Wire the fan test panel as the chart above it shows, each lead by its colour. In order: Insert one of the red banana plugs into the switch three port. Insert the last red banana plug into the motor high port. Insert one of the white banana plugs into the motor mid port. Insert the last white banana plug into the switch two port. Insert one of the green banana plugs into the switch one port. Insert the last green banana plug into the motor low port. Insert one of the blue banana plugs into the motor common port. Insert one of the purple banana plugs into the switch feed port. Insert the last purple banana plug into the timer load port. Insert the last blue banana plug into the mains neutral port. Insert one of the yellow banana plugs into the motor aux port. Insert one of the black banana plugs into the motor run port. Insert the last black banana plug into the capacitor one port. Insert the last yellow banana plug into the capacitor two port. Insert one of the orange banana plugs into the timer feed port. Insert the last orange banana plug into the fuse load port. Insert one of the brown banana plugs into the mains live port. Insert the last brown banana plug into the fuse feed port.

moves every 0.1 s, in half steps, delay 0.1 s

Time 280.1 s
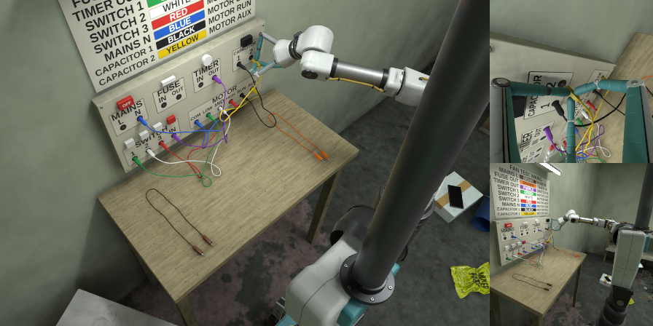C553 R510703509439563548529575440009t500491666i510506666m489506667e633669427

R500496500504500503500
R500492500507502506500
R500490500518506514500t500501500
R502488500526508522500t500506495i491495495m509495495
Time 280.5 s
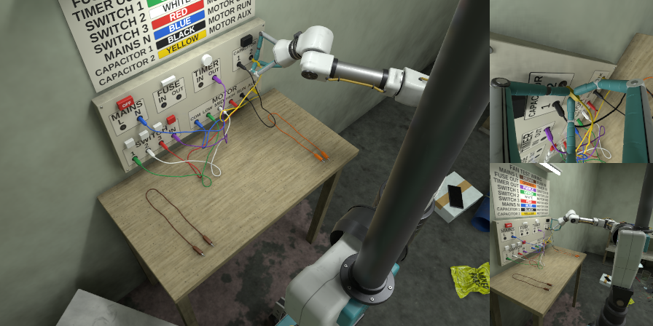C553 R509703509438561549528576441010t500490667i510506666m489506666e633669427

R500490498533510529500
R501492496533508529500
R495496493524504523500
Rt500501500m510496495
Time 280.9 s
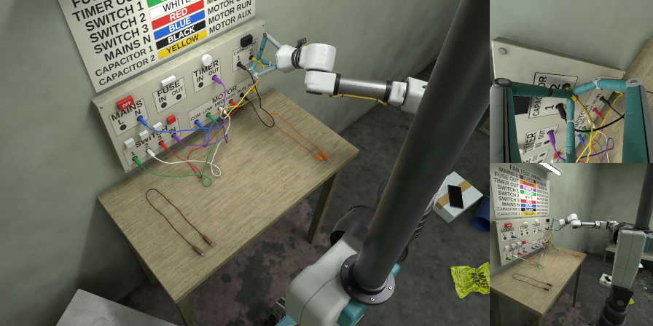C553 R510700511434543562514587453006t500495663i511504666m488505666e639672423

hold
Rt500502499i489496495m511496495
R499496496
hold
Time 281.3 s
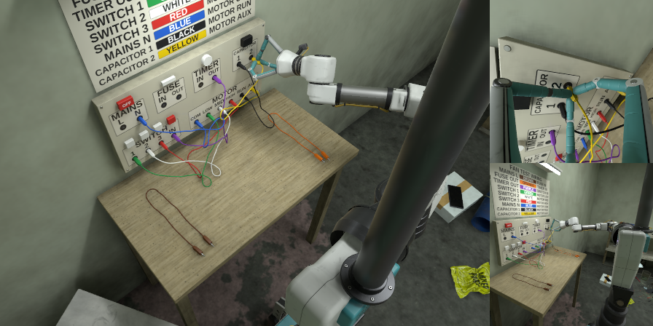C553 R509700510433538563510590457006t500495663i511504666m489504666e639673422

Ri489496495m511496495
Rt500503499
Ri488496495m512495495
R496496499t500505498i486494493m515494493
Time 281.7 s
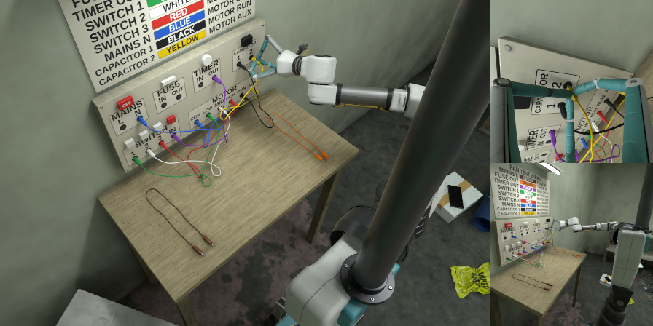C553 R509700510433538563510590457006t500495663i511504666m489504667e639673422

R493494503t500506497i485494492m515494492
R491494506
R488494510m516493491
R487496512
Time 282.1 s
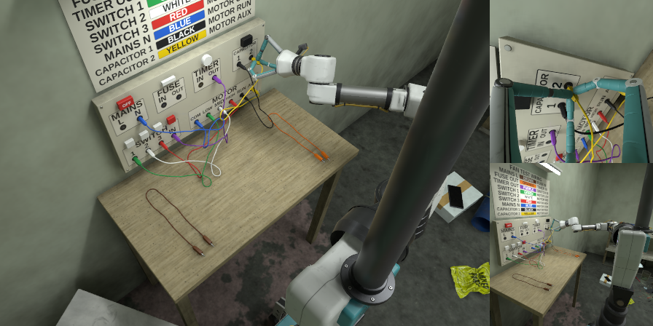C553 R509700511432538563510590457005t500497663i511504667m489504667e638673423

R490496510i484493491
R490496510
R488496508
R488498508
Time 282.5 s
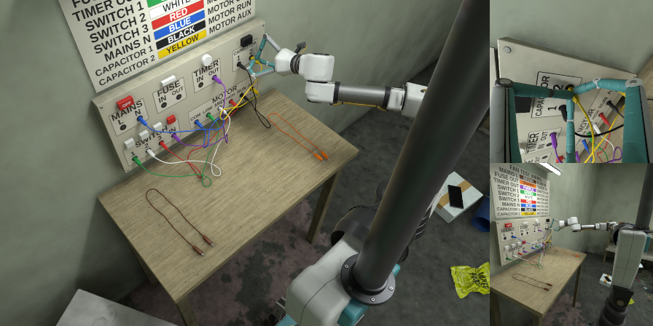C553 R508700512432538563510590457004t500498661i511505667m489505667e637674424

R488500508
R490498508
hold
R493496507
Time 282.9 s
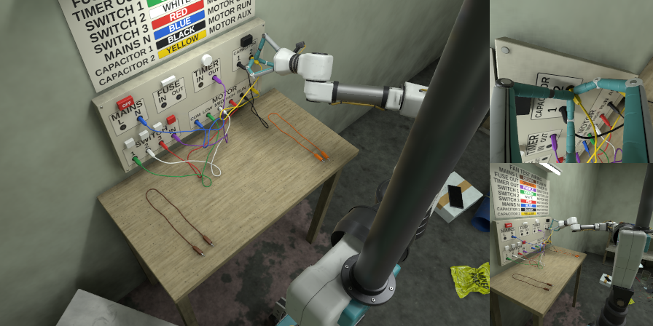C553 R507700513432538563510590457004t500499661i511505668m489505668e636674424

hold
R493498505
hold
hold
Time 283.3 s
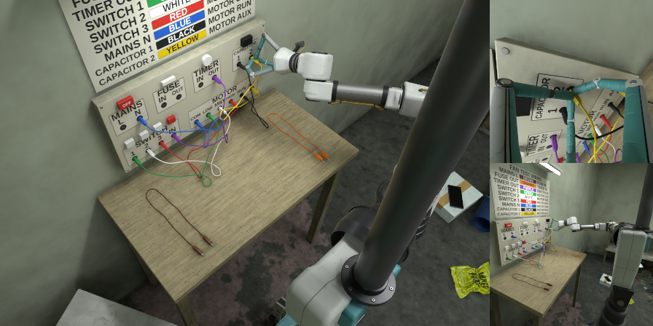C553 R507700513432538563510590457004t500499660i511505668m489506668e636674425

hold
hold
R498498498t500502500i485493491m515492491
R503498495502502500500t500497503i490496494m510495494
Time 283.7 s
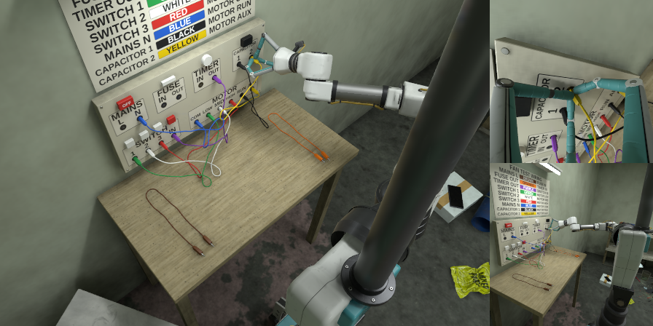C553 R507700513432538563510590457004t500499661i511505668m489505668e636674425

R511498488511506508500t500490505i498501498m502500498
R516498481521508517500t500486506i503504499m497503499
R522500472528510524500t500488504m497504500
R523504466531510527500t500495502i504504501m498504500
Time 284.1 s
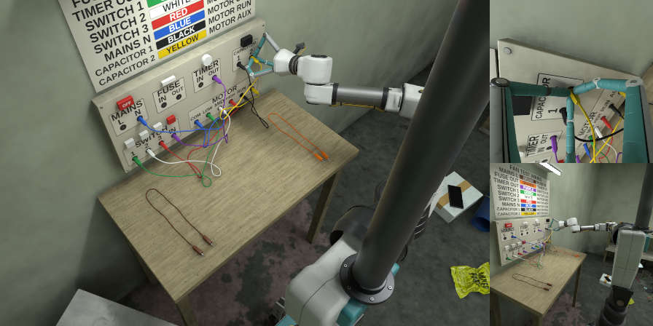C553 R508699513433531567505592462015t500487667i512506667m487506667e639676423

R519508469533508529500i501501501m499503500
R511510476533508529500
R506506483524504521500
Rm500499500
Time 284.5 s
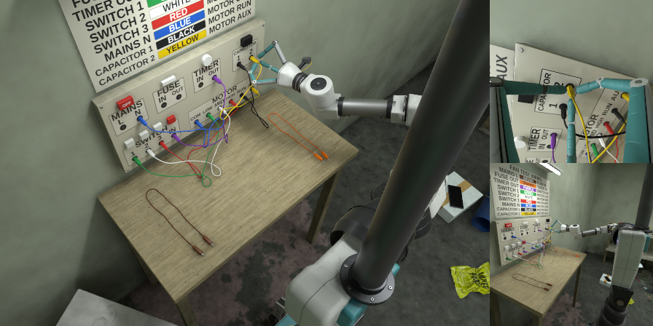C553 R511699510434509575489597478020t500484668i514508668m485509667e641680421

Rm501499500
R497494493
hold
hold
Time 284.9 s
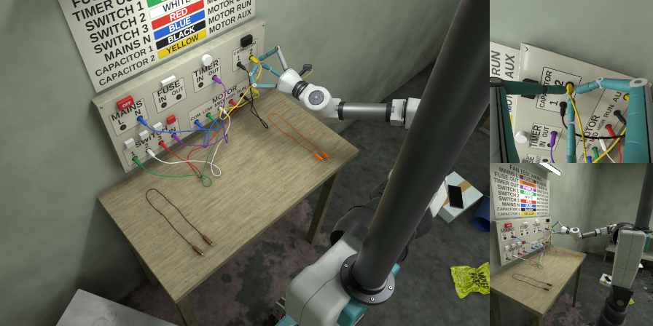C553 R511699509434504575485597482019t500484668i514508668m486508667e641680420

hold
hold
R499494496
R499492496
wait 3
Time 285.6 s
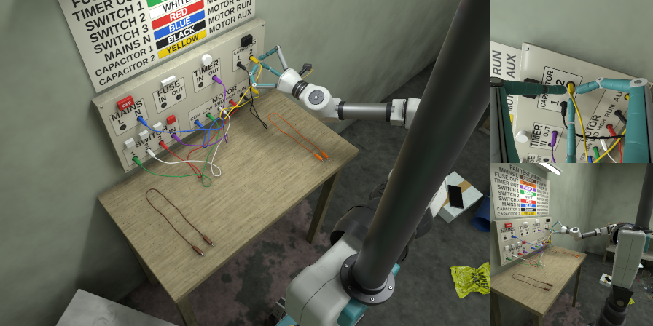C553 R511698509434504575485597482019t500484668i514508668m486508667e641680420

hold
R496494497t500505500i496497500m504497500
hold
R495494497t500505500i495497500m504497500
Rt500505500i495498500m504498500
R496496497t500505500i495498500m504498500
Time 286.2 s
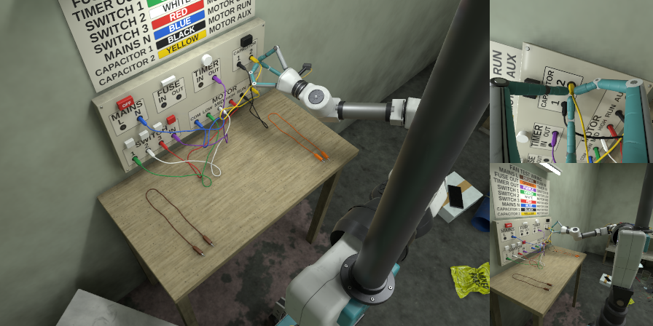C553 R511698509434504575486597482009t500489668i510505668m490505667e641680421

R496496499t500505500i495497500m504498500
R493496503t500505500i500500499m500501500
R490496508t500505500i500500499m500501500
R487496514t500504497i494496496m506497497
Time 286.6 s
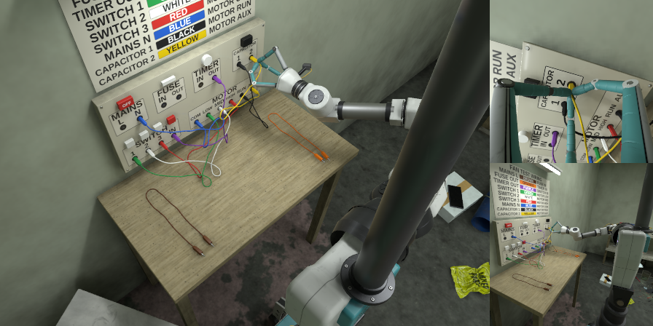C553 R511698509434504575485597482002t500496668i508505668m492505668e640681421

R486496518
R484494517
R485492513
R483494511
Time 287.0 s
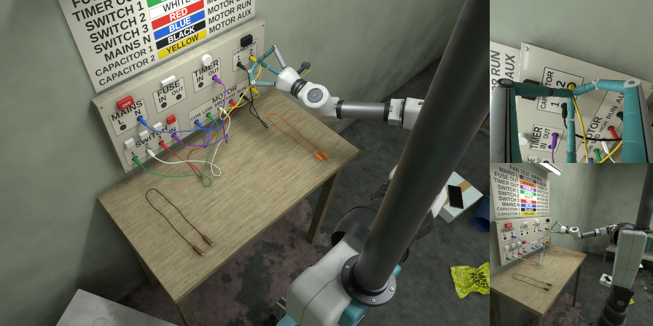C553 R510698510433504575486597482003t500496666i508504667m491505667e639681421

R484496509
R483498511
R485500511
hold
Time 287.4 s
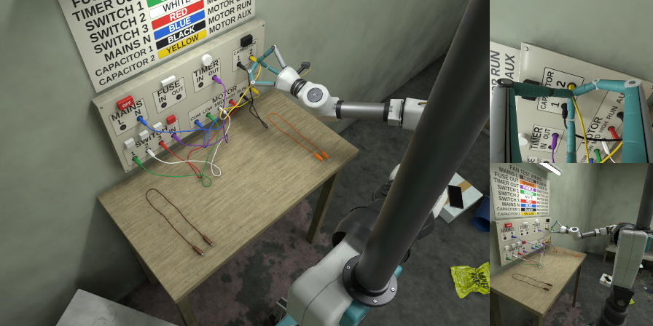C553 R510698510434504575486597482003t500496665i509505666m491505666e639682422

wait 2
R491500506i493496499
R493500503t500498501i497499500m503499500
R496498501t500489502i505504501m495503501
R496498497t500483502i510507501m490506501
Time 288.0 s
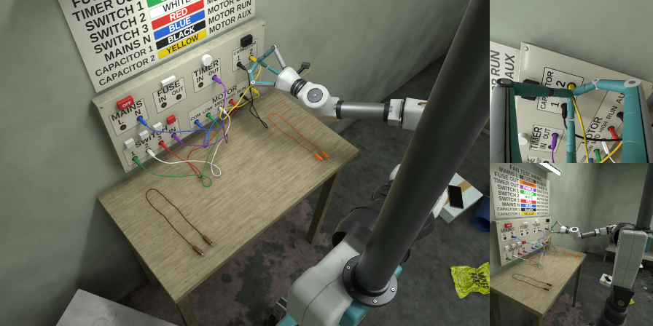C553 R510698510433504575486597482003t500495665i508504666m491504666e639681422

R499496496t500484502i511507501m489507501
R507492487t500492501m491506501
R522486470499502496500t500498500m494504500
R539480451496506489500
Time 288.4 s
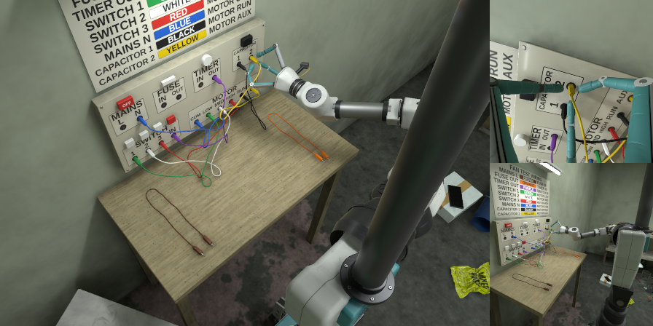C553 R510698510434504575486597482033t500477668i519511667m480512668e640681421

R560476428486514479500m498501500
R575478413476522469500
R587492403458532465500m502499500
R595514397439542467500m503498500
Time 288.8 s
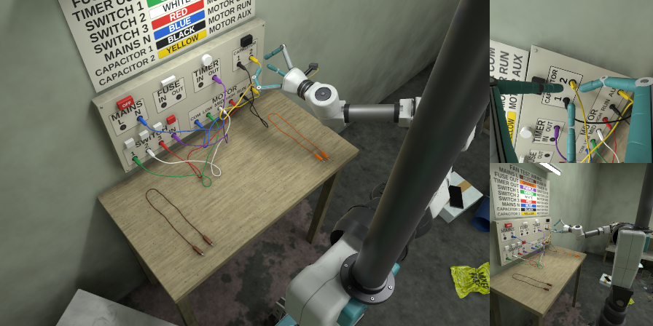C553 R519696501441516579494597476035t500477668i520512667m477513667e648672415

R598534391422554474500
R598550391412564482500
R595560395406574489500
R589566404405582495500
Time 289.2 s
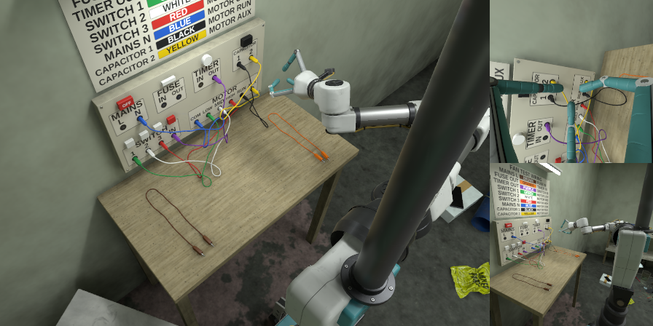C553 R536703486467553578493581442033t500477668i520512667m480511667e649669415

R583568415408588500500
R578570426412592500500
R575574434416598499500
R571580441419600496500
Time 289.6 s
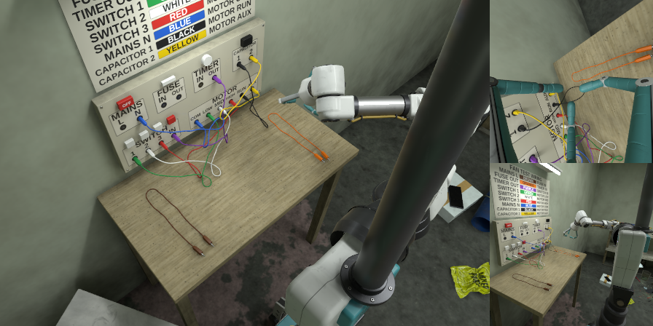C553 R552716471497585552460546421033t500477668i520512667m480511667e642672421

R568588446422602490500
R565596452426602485500e465518523
R563608454431600480500
R559622459439596477500
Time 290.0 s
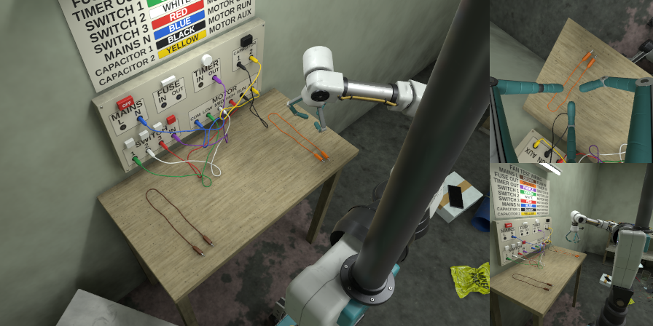C553 R562729462516598514426521436033t500477668i520512667m480511667e637675424

R553628462452584476500
R539618471469560481500
R525594479484536489500
R513558488
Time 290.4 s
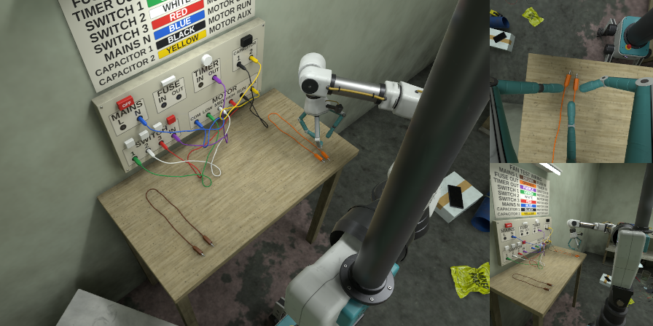C553 R571748454525594475406517471033t500477668i520512667m480511667e634679426

R506530493500508498500
R501512496
hold
hold
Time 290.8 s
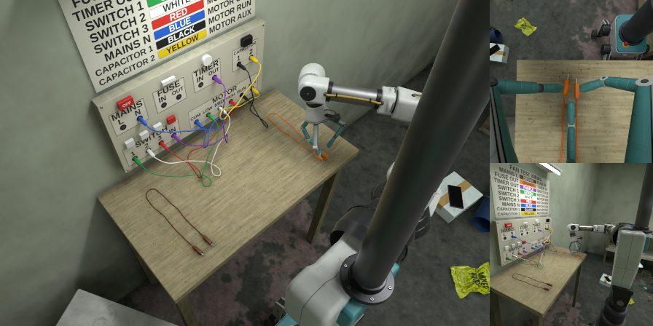C553 R573756452525592471404519478033t500477668i520512667m480511667e634681425

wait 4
R502498498
hold
hold
R500498498
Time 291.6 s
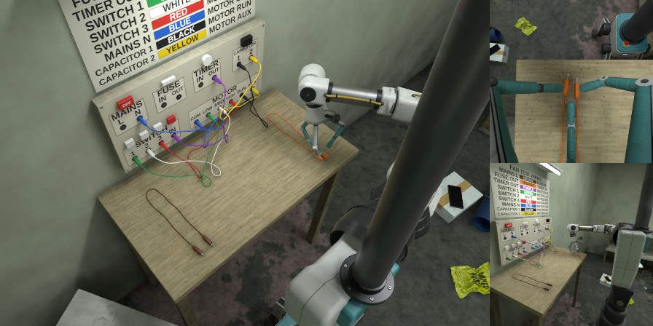C553 R573757452525593472404519478033t500477668i520512667m480511667e634681425

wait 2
R506502489
R512506480
R520516471
R523526468
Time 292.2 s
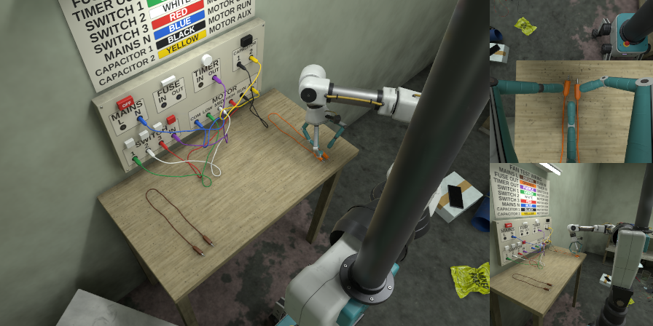C553 R574757451525593472404519478033t500477668i520512667m480511667e636680424

R517532475
R509532484
R504526493
R499518496
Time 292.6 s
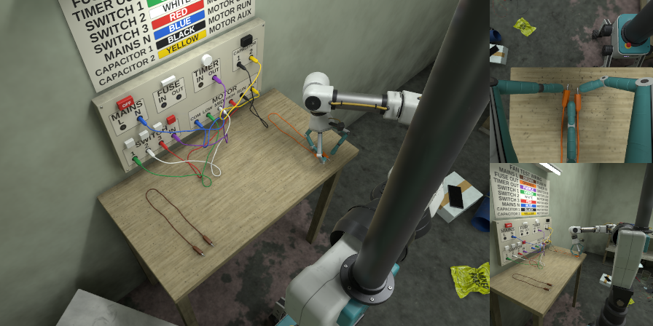C553 R577762448525593472404519478033t500477668i520512667m480511667e638680423

R495508495
R492504488
R485502483
R480502478m500502501
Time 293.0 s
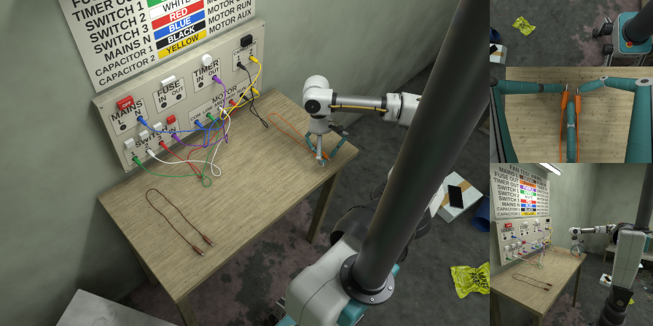C553 R576764447524593472404519478032t500477668i520512667m480509667e638680423

R478502477
R480500480498500498500m500503502
R488488489498506498500
R495476497499514494500m500504502
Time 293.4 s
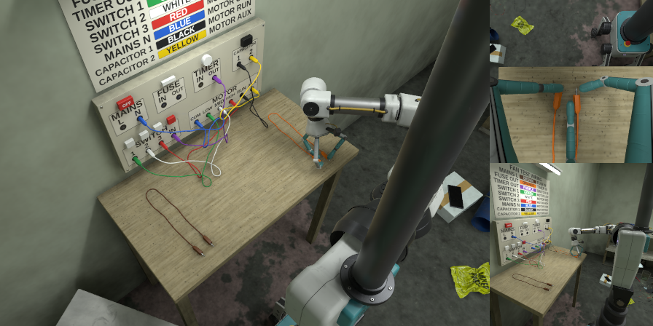C553 R573764445524593473404519479032t500477668i520512667m481509667e637681424

R500470508503542484500
R503468517508574471500m499500500
R503474523512600462500m499499499
R505480527515612454500e470506518
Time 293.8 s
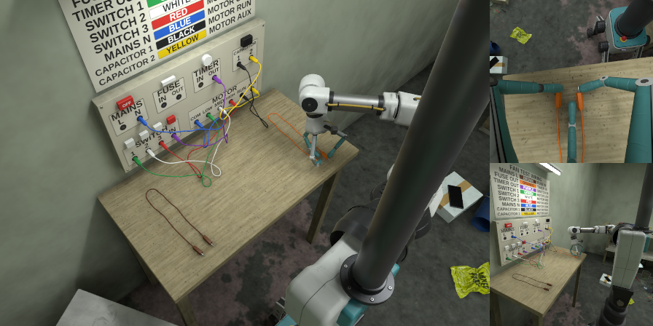C553 R573760446525591468404528502033t500477668i520512667m480512668e634682425

R506486532516614450500m500499499
R507490536516610450500
R505494536513590456500
R506496532511568466500
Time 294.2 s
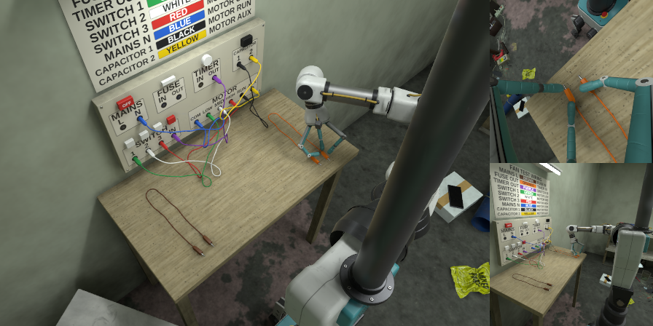C553 R574758451527588460432547556033t500477668i520512667m480511667e629683428

R504498521506542479500
R503498513504524489500
hold
hold
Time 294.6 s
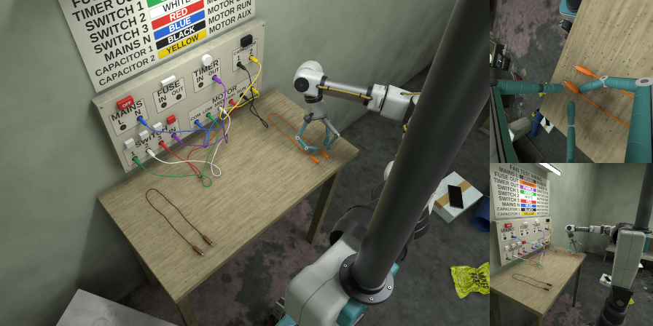C553 R575758455527586456454552572033t500477668i520512667m480511667e627684429

hold
hold
R505510487t500503500i498498500m502499500
R510524480500502498500t500505500i496497500m504498500
R513534474t500505500m504498500
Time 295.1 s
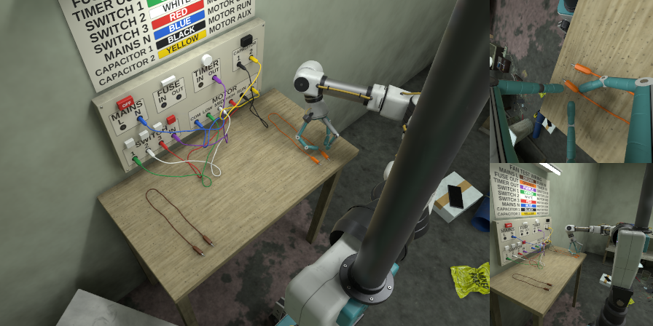C553 R575759454527586456455552573028t500480668i518510667m482510667e628684428

R513534478500504498500t500505500i496498500m504498500
R507526485t500505500i496498500m504498500
R504518491t500505500i496498500m504498500
R503512495t500505500i496498500m504498500
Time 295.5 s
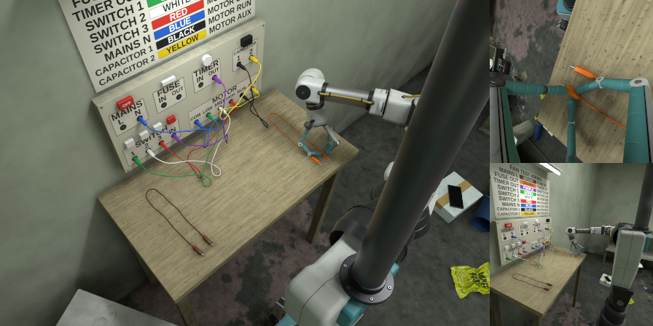C553 R577764451527585456456552574017t500486668i513508667m486508667e629684428

Rt500505500i496498500m504497500
Rt500501500i496498500m500500501
Ri496498500m499500500
Rt500502499i497499499m503499499
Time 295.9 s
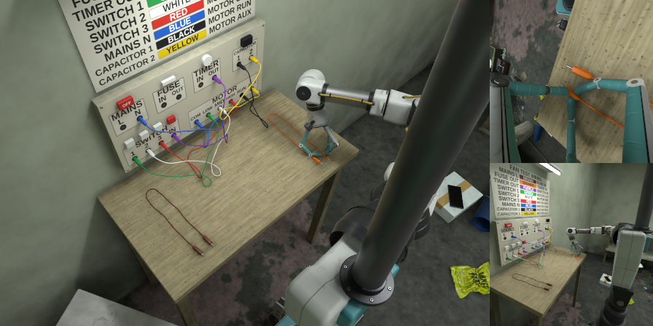C553 R577765451526586456456552574012t500488667i511505668m488506668e629685427

Rt500505498i495498497m506497497
hold
Rt500505498
R501500496
R501492496t500504499i493498497m506497497
R501482496
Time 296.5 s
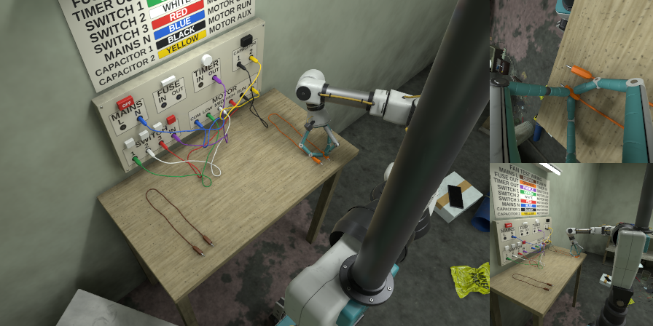C553 R577765451526586456456552574009t500491665i511505668m489506667e629685427

R501470496t500504499i492497496m508496496
R501460496t500504498i491497495m509496495
R500456498t500504498i490496494m510496494
R498466498t500504498i489496494m511495494
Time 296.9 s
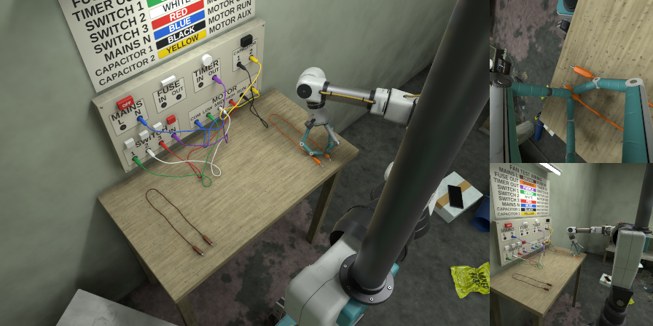C553 R577761451527585456457552574007t500494664i511504668m489505667e630683427

R498478498
hold
Rt500503499
hold
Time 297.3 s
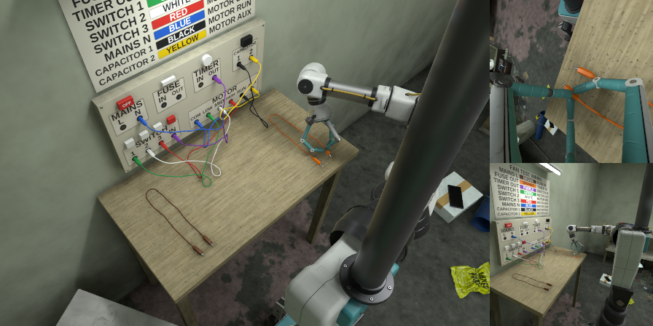C553 R577758451527585456457552574006t500495663i511504668m489504668e630683427

hold
R493472496499494504500
R484446497498484510500
R466416495499462524500
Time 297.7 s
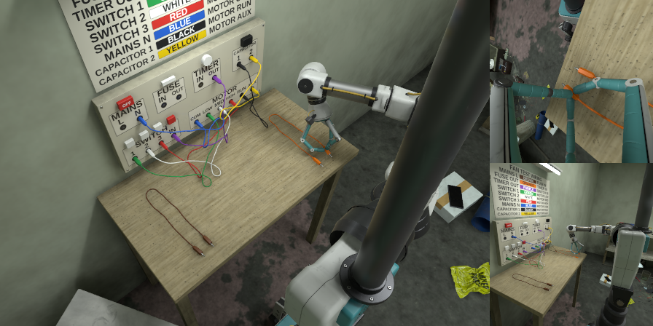C553 R576755451526586456454551572006t500496663i511504668m489505668e630682427

R451402492503438537500
R436400491508418549500
R427404487512406553500e506472499
R421412488516398552500e506474499
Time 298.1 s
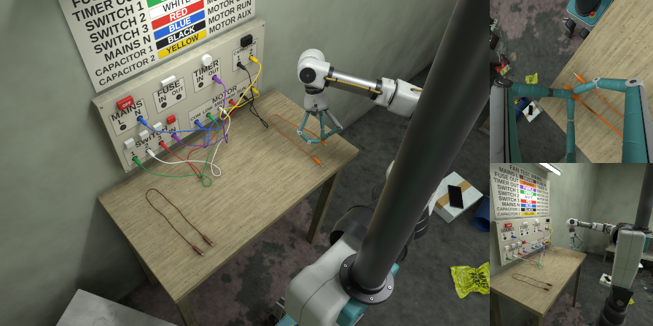C553 R567741451521592468421535550006t500496663i511504668m489505668e631678427

R418420490519394549500
R416426489524392542500
R415430489527392538500
R414434491530392533500t500502500i488496493m512495493
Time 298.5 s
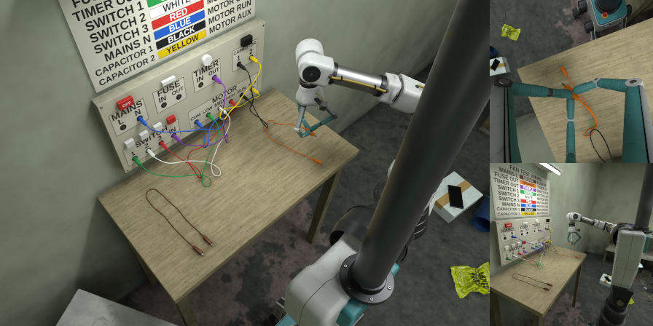C553 R556731452512598485401513506006t500496663i511504668m489505668e631676428

R412438490533390527500
R412442492537390520500
R409444494542390515500
R407446493545392509500
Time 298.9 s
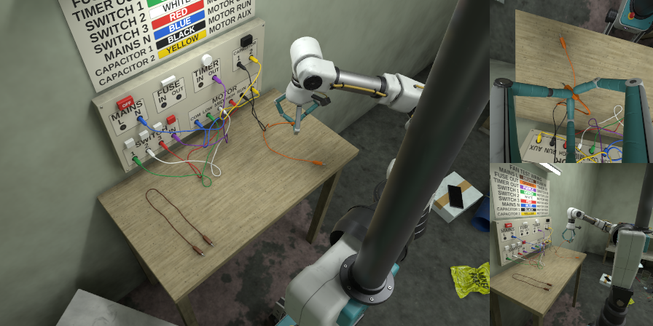C553 R541722452500600507413503451006t500495664i511504668m489504668e628676429

R407448495548392504500e466502516
R405450497552394496500e460502518
R402452498555396491500
R398454502560398486500
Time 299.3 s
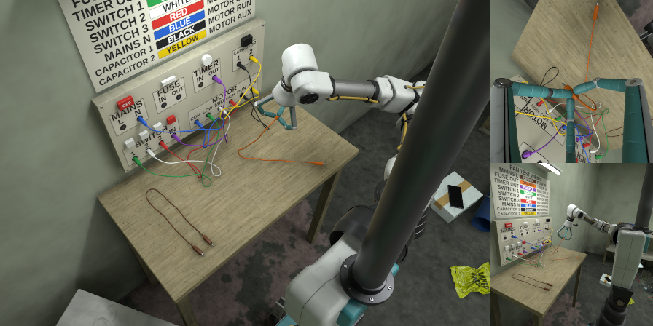C553 R526714454488595529453520414006t500495664i511504668m489504668e622676432

R395458503563400482500
R391458506566404477500
R385460511569408471500
R376464518572414466500
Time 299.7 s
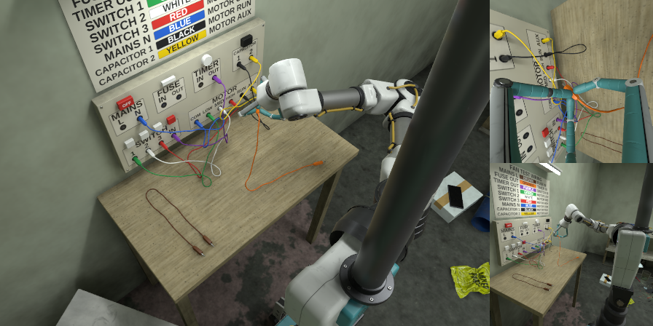C553 R507706457474582551511555417006t500495664i511504668m489505668e608679437

R368468526575420464500
R363474540566436468500
R365482550554452474500
R387490553536472485500
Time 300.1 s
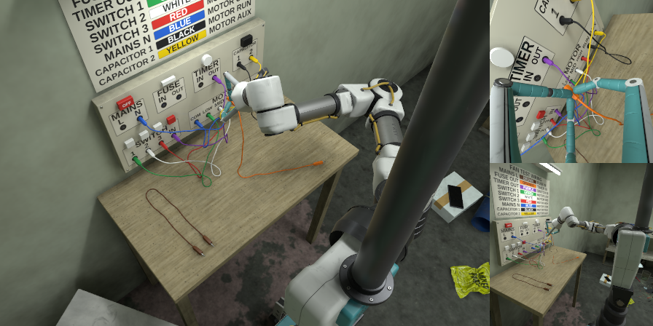C553 R486701463466567566548573451006t500495664i511504668m489504668e593680440

R415498548
R448500534
R474500519
R488500508t500502500m513496492
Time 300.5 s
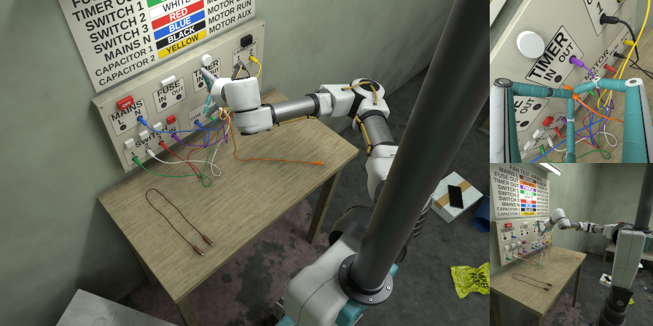C553 R474701470464562570553575461006t500495664i511504668m489505668e586681440

hold
hold
hold
hold
